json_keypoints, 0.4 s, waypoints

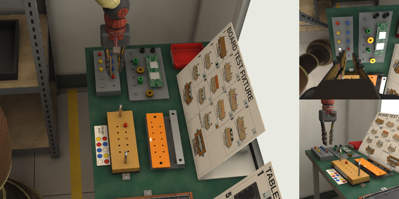R 594 -64 98, -1 0 -100, 86 -51 -1, 22. Camera -51 -949 1386, 41 44 -80, 79 -61 7
{"arm": {"points": [595.2, -63.9, 218.5, 575.7, -53.6, 98.7, 611.7, -75.0, 98.3]}}

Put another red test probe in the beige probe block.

{"arm": {"points": [599.2, -53.6, 197.2, 580.5, -42.3, 77.4, 616.5, -63.6, 77.1]}}
